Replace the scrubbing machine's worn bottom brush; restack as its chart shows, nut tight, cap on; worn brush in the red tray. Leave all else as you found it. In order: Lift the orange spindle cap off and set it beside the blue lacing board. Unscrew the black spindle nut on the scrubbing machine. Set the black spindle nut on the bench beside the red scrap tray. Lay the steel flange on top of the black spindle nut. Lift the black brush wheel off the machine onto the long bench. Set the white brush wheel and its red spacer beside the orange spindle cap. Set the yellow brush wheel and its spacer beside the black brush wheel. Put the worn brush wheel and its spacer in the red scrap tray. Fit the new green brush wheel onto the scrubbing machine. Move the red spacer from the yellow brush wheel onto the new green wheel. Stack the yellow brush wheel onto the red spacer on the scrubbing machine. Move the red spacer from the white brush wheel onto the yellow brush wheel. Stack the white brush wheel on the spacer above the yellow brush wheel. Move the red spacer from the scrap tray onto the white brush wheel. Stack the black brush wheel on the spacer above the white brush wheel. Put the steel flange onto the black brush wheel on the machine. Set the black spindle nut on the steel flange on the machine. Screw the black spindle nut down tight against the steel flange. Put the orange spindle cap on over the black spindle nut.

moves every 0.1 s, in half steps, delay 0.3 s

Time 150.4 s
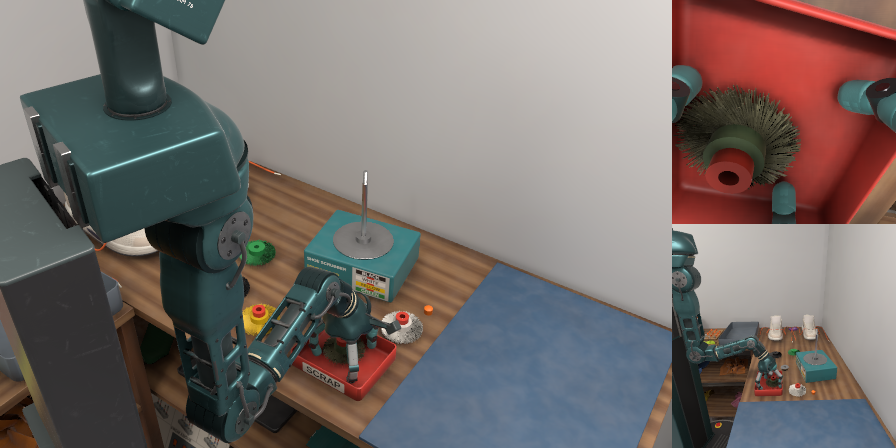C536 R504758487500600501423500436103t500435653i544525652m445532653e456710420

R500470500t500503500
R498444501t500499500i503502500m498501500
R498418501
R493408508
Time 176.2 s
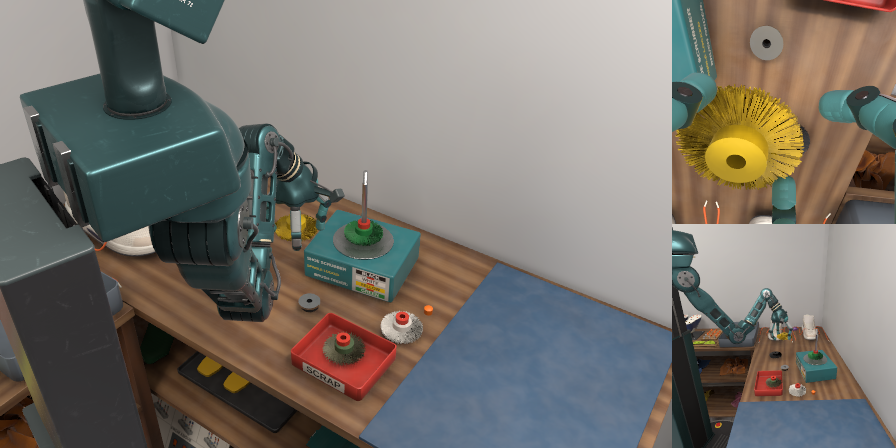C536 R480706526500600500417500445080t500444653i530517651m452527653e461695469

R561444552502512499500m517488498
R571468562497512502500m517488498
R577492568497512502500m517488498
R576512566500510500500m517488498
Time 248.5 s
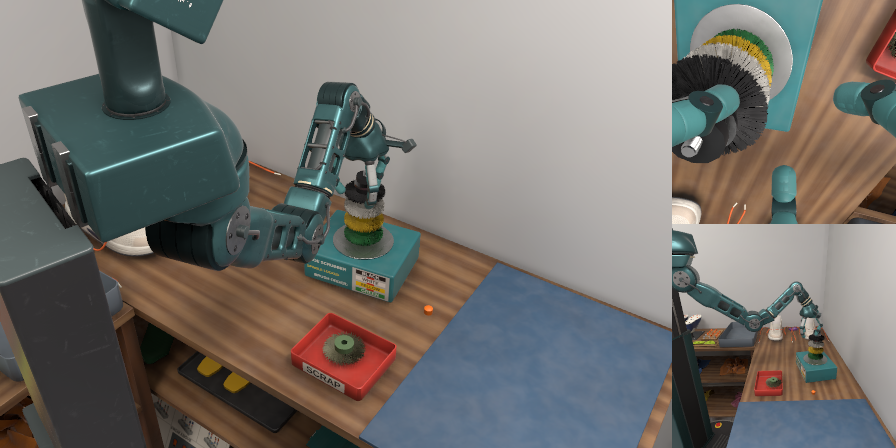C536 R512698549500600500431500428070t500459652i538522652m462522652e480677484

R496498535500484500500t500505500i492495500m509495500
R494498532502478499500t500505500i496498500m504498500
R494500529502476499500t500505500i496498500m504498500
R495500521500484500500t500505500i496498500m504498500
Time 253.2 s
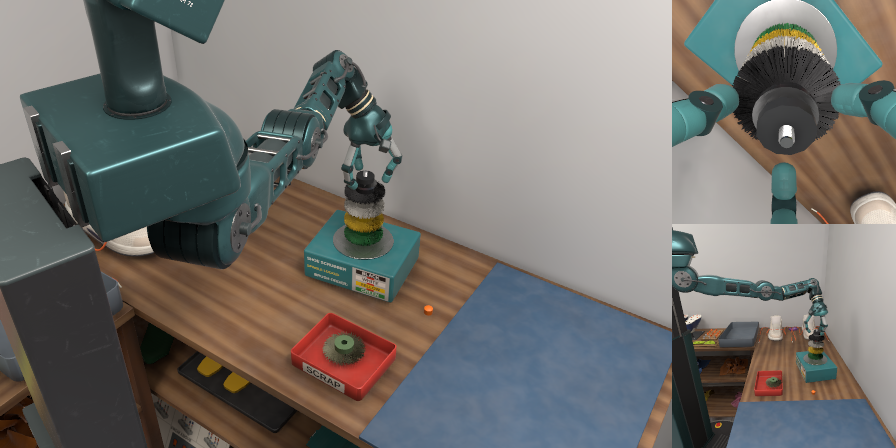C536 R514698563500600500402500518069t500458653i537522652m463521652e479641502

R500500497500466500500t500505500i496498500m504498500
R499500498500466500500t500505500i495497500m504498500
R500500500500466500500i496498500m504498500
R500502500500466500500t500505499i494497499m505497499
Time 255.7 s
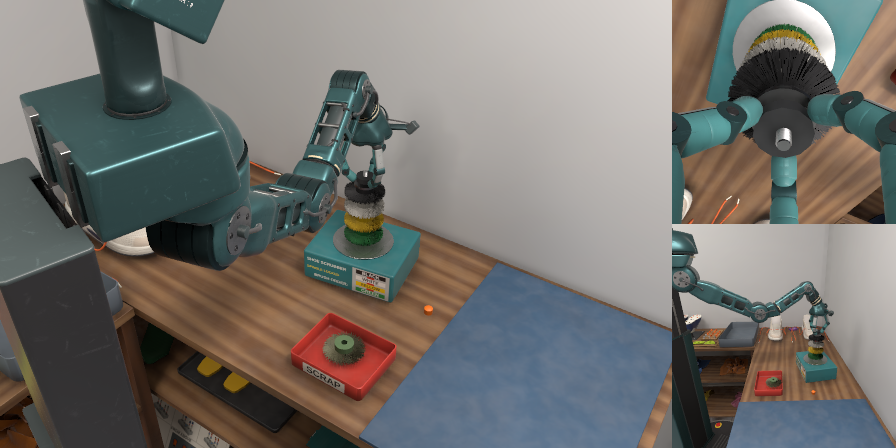C536 R514698563500600500444500417035t500476653i523513652m477513653e483666491

R500498500500524500500t500527485i466481476m535480475
R500498500500536500500t500530482i463479471m538478471
R502498499500546500500t500533479i460477468m541477467
R503498500499552498500
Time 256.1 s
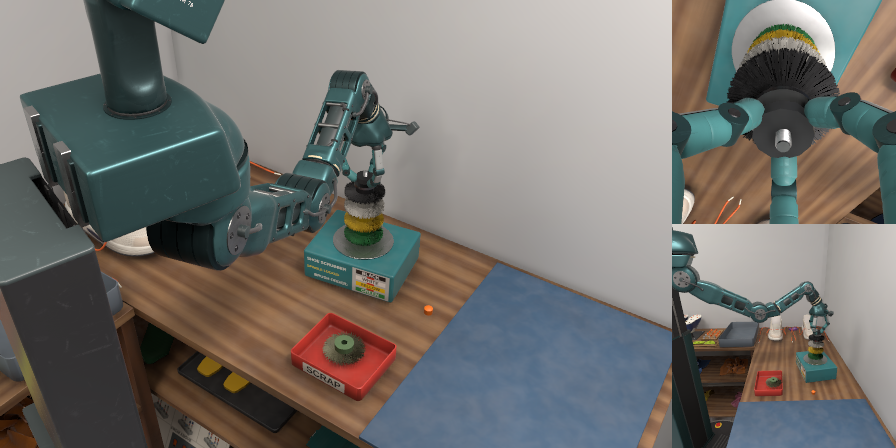C536 R514698563500600500441500419032t500477651i521512652m478512652e483666491

R506498501500554497500i462478470m539478469
R508498501502556499500
R505498496498556501500i460477468m537478470
R502498493498556501500
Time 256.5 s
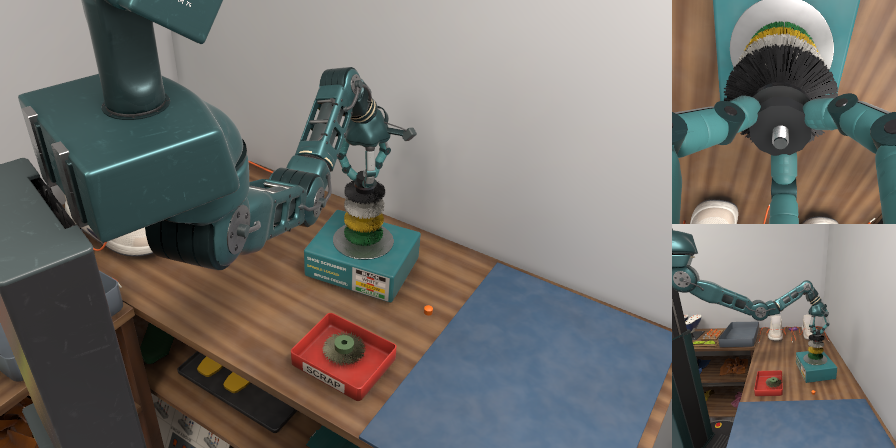C536 R513698563500600500421499439031t500474652i519511651m481511651e480664494

R500498493500556500500t500531481i457475466
R496498498502556499500t500529482m541476467
R497500502500554497500t500528483i462478468
R498500507499546498500
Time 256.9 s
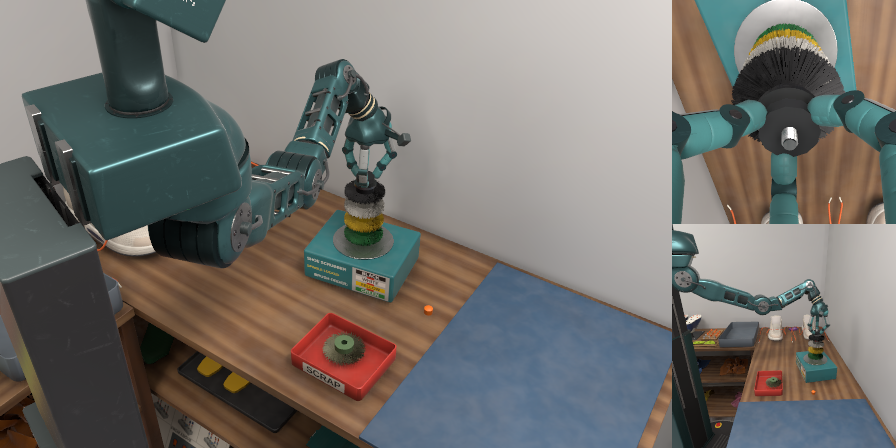C536 R515698563499600499404499472030t500479650i521512652m478513652e479657497

R498500507500536500500i462479469m545474465
Rt500532481i462479469
Rt500534480i463480470
hold
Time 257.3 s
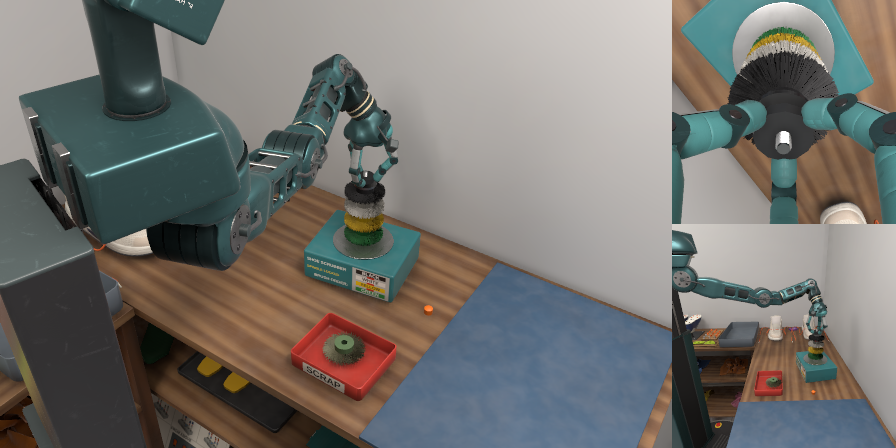C536 R514698562500600500400500504031t500477651i519511651m477513652e479648501

hold
R506500501t500525488i472484481m532481479
R506498501t500508497i491495496m510494496
Rt500499500i500500501m499500500
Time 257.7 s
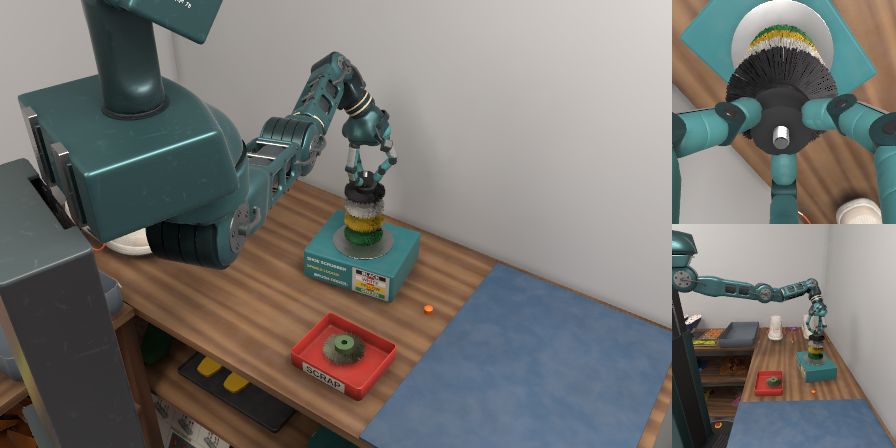C536 R513698563500600499401500510031t500475651i519511651m478512652e478644502

Rt500499500i501500500
Rt500497500i500500499m499500499
R500502500500504500500t500497500m499501499
Rt500493500i505503499m494503499
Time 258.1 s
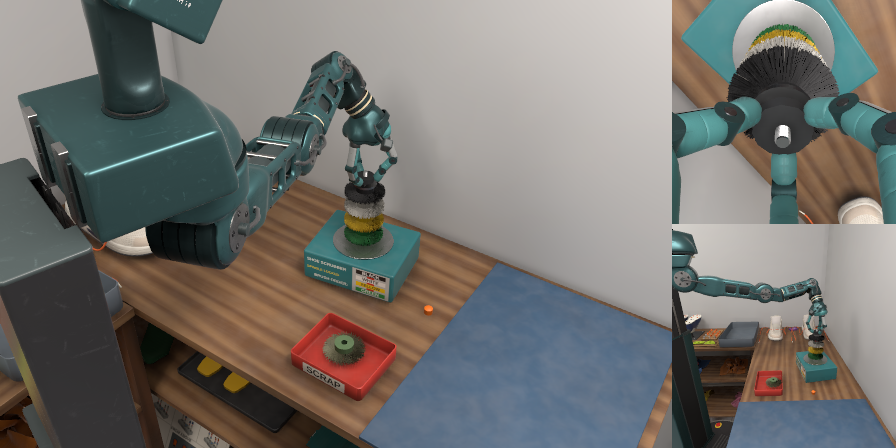C536 R514698563500600500401500511034t500475651i521512652m477513653e479644502

R500500500t500487501i513507500m488507500
Rt500486501i517510500m488507500
Rt500491501i511506500
hold
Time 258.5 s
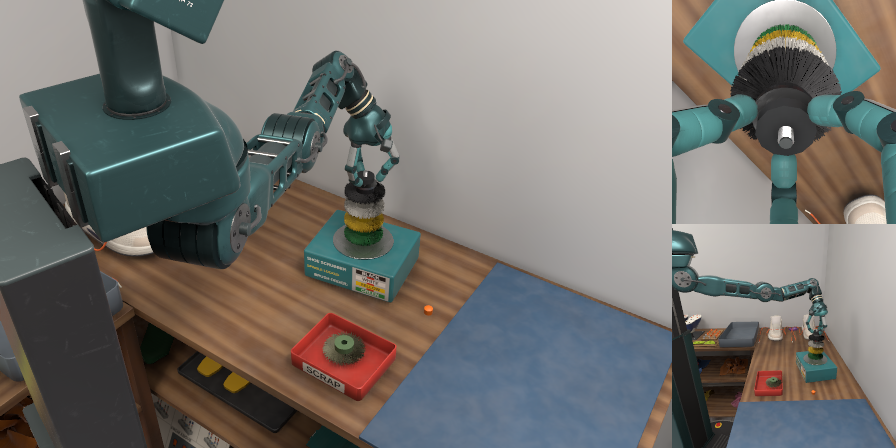C536 R514698563500600500401500514041t500470651i524514652m474515652e479643502

R499498498500498500500
R500482500500488500500
R500464500500478500500
R500450497500470500500
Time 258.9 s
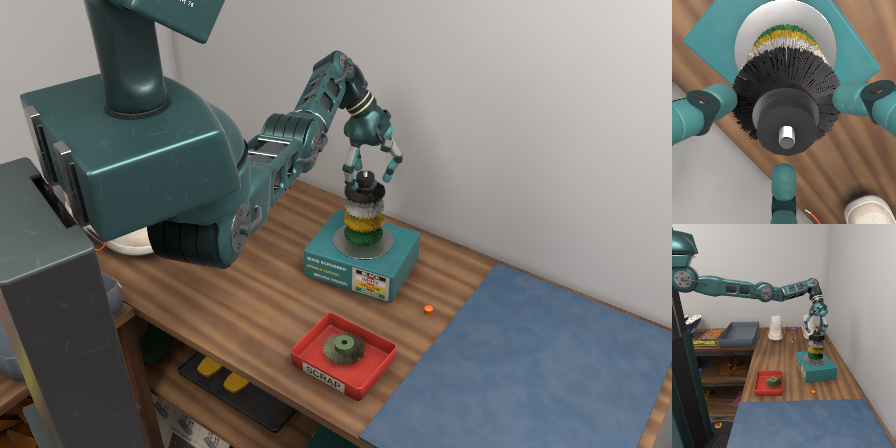C536 R514698563500600500401500514070t500457652i538522652m463521652e479643502

R504444495500466500500t500502500i499499500m502499500
R517452483500470500500t500508500i494496500m506496500
R532466466500478500500t500512500i490494500m510494500
R551490448500486500500t500512500i490494500m510494500
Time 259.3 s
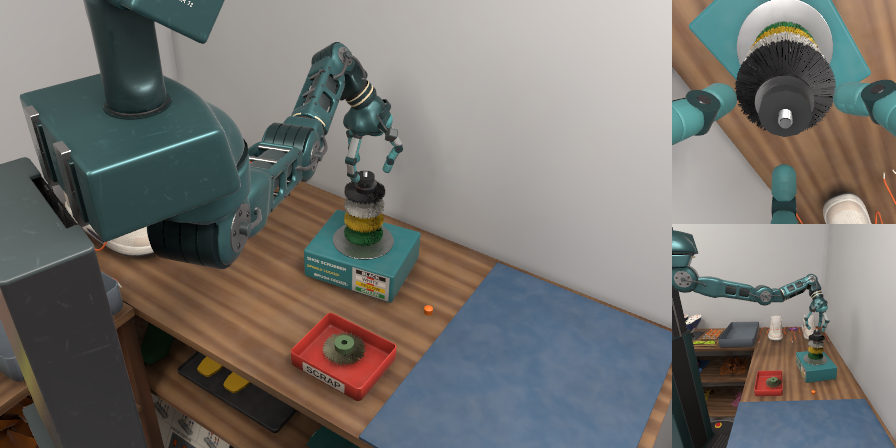C536 R514691563500600500400500499070t500457652i538522652m462522652e479648501

R566508434498492501500t500511500i490494500m510494500
R571532431498494501500t500505500i491495500m504498500
R564552435t500504500i497498500m504498500
R553572447500496500500i497498500m503498500
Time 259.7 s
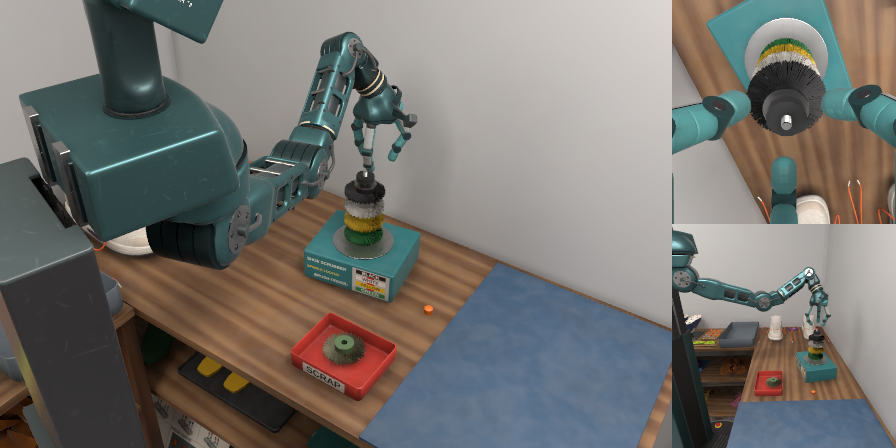C536 R520683556501600500402501482050t500469652i530517652m471517652e483655497

R542584456500494500500t500506498i494497498m508496498
R534594465500494500500t500501500i499500500m501500500
R532598469500494500500t500499501i500500501m500500501
R531600468500494500500
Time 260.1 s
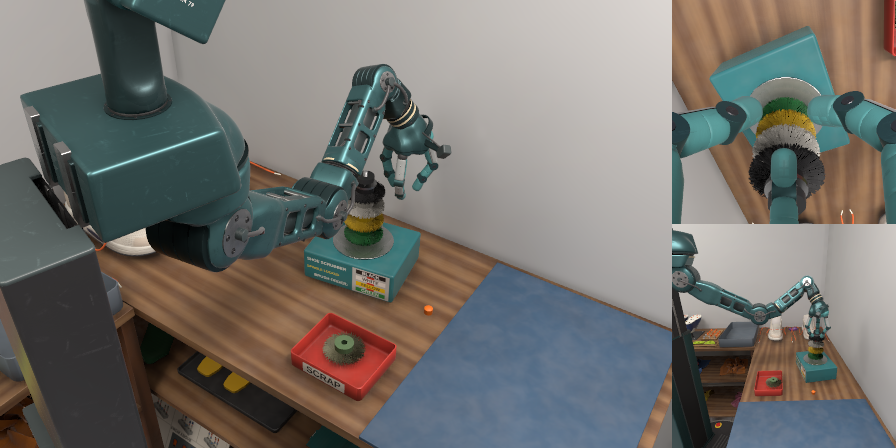C536 R534694542500600500402500478035t500475652i523513652m477513652e490668487

R531598468502494499500t500499500
R529598469502494499500
R530598470500494500500
R527598473
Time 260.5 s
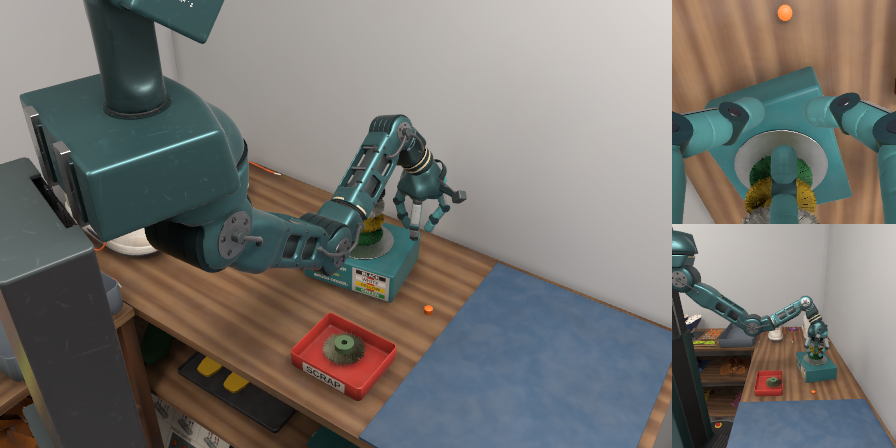C536 R541715534500600500404499473032t500476653i521512652m479512653e491679477

R521598477502496499500
R514584485
R507564492
R502534499
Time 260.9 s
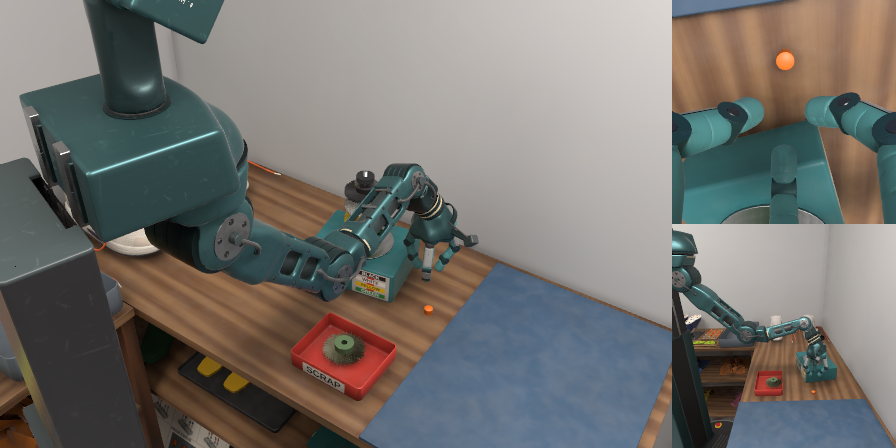C536 R547736528499600499405499470032t500476652i521512653m479512653e492685470

hold
R500500500
hold
R500502500
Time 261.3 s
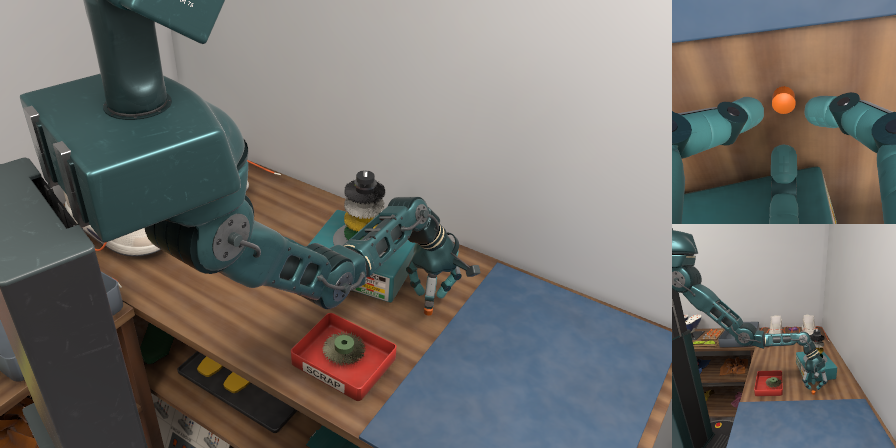C536 R549750526500600500405500468032t500476652i521512653m479512653e492686468

R500518500
R502534499
R502538499
R500532500t500502500i498499500m503498500
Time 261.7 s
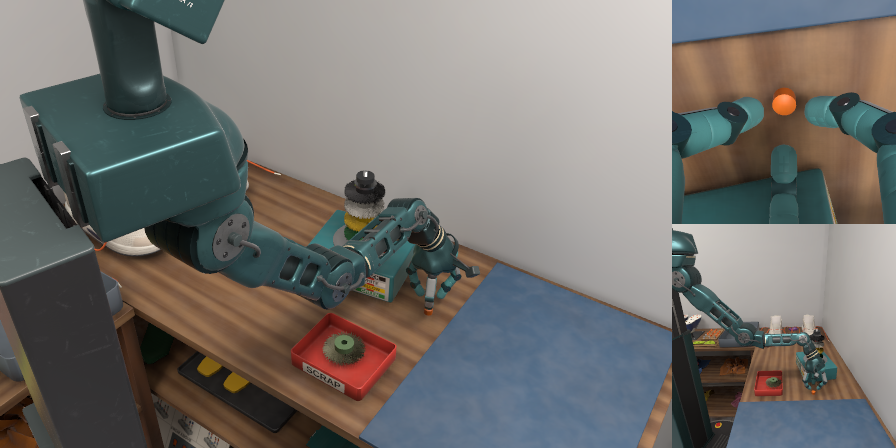C536 R549751526500600500405500468032t500476652i521512653m479512653e492687468

R500520500t500504500i495497500m505497500
R500508500t500504501m505497500
Rt500504500i495497499m505497499
Rt500505500i495497500m505497500
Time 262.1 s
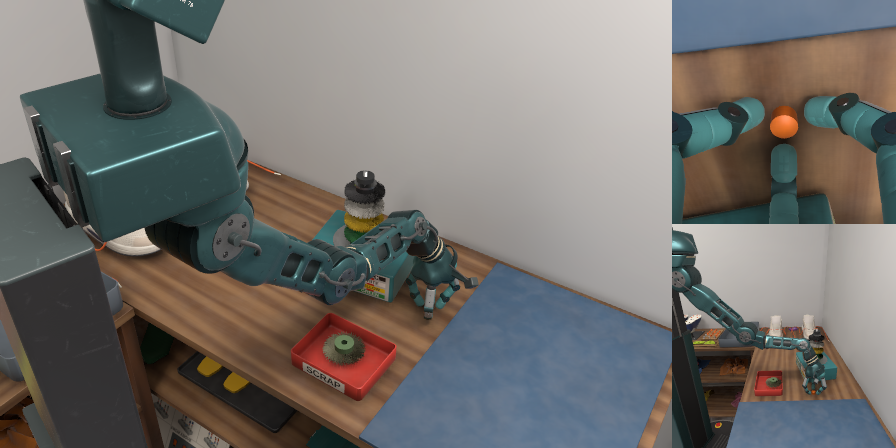C536 R549759525500600500405500468030t500477652i520512653m480511653e493685469

R500500500t500506500m505497500
Rt500505500i496498500m505497500
Rt500502499i497498498m504498498
Rt500505497i492496496m508496495
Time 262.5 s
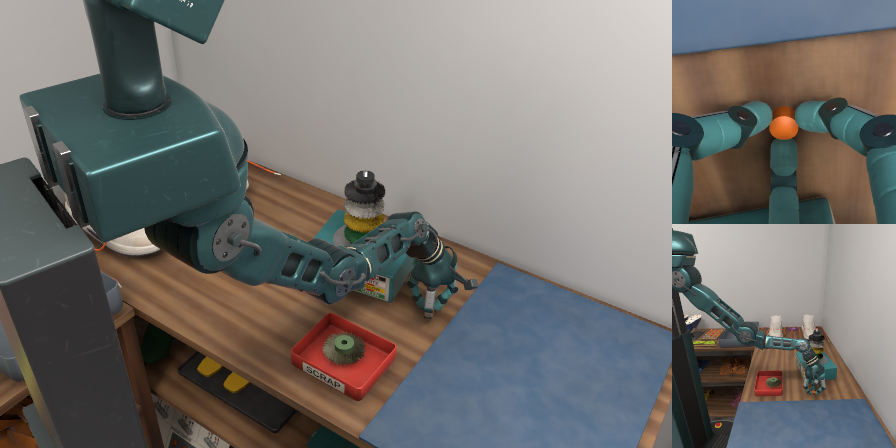C536 R549759526500600500405500468017t500483653i515509653m486508653e493685469

Rt500508495i489493493m511494493
Rt500509495m512493493
R500498500t500508496m511494494
R500478500
R500454500
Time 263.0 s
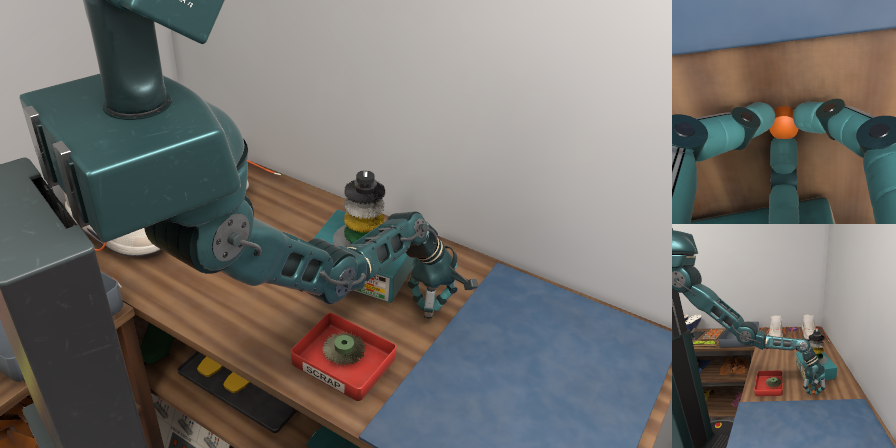C536 R549759526500600500405500468015t500484652i514508652m487507653e493685469

R497426502500498500500
R492406506
R486396515498498501500
R480394520498498501500
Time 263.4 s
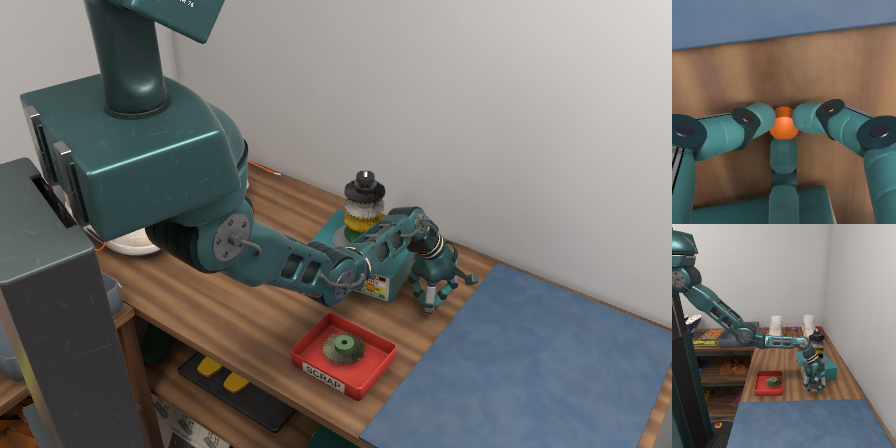C536 R549754526500600501405500468014t500484652i513508652m487507652e493686468

R475398526
R471402529498498501500
R471402531498496501500
R471402531
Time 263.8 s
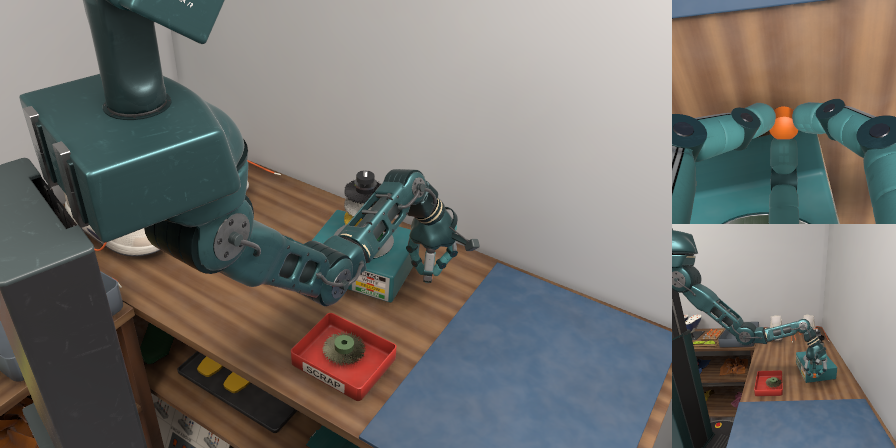C536 R546733528500600500406500467014t500484652i513508652m487507652e491686470

R469402532500496500500
R469402532
R466404532
R464408536498498501500
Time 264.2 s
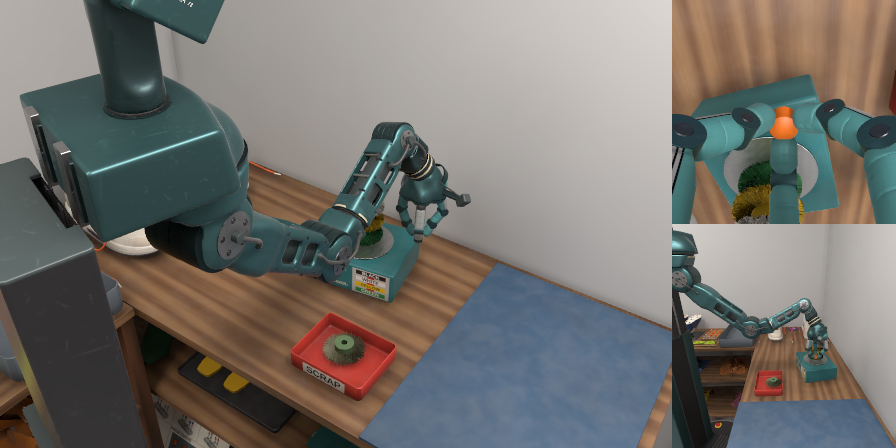C536 R540711535500600500406500465014t500484652i513508652m487507652e491679477

R456428545498496501500
R444454556
R435486567500498500500
R432508572
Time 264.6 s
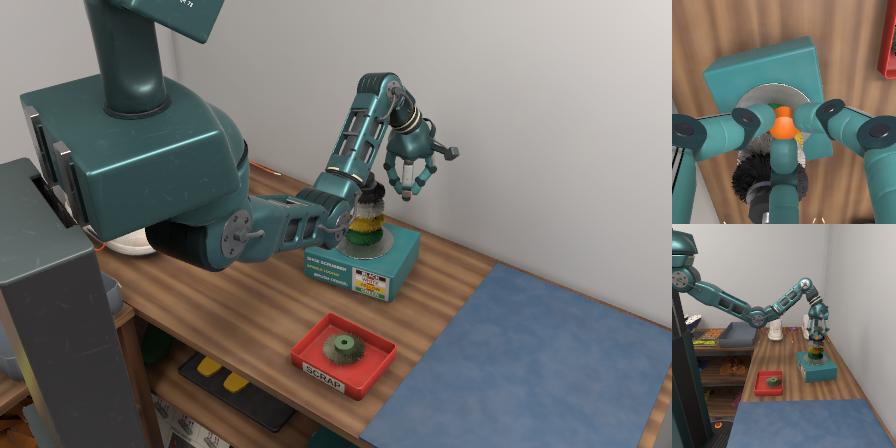C536 R533690542500600500407500463014t500484652i513508652m487507652e491668487

R441516561502498499500
R456514545
R475508523
hold
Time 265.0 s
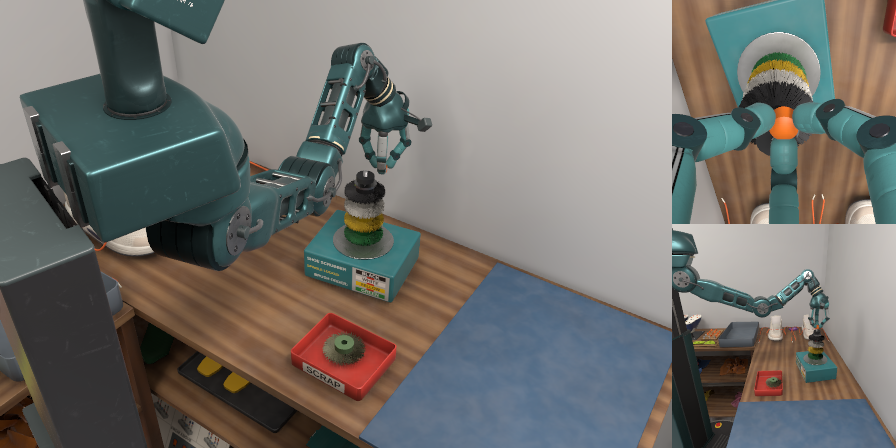C536 R520686556500600499408499462014t500484652i513508652m487507652e484658495

hold
hold
hold
hold
